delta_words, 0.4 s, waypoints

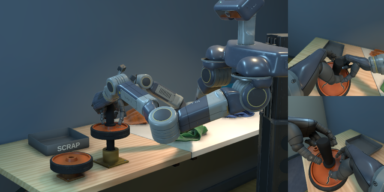R -138 476 1772, -10 78 -62, -99 0 16, 36, tips 15 11 125, 15 82 126, 6 44 74, -10 40 66, -22 39 60. L -144 411 1748, 25 70 67, 93 0 -36, 56, tips 15 -11 124, 24 -82 125, 6 -83 125, -10 -40 66, -22 -39 60. Base. Camera 647, 0 20 98, 100 0 0

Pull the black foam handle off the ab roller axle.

R right 1 down 2 near 1 open 3t500497500i500503500m500500500r500501500l500500500 L right 1 near 1 close 8t500494500i500505500m500505500r500500500l500500501 B500500500
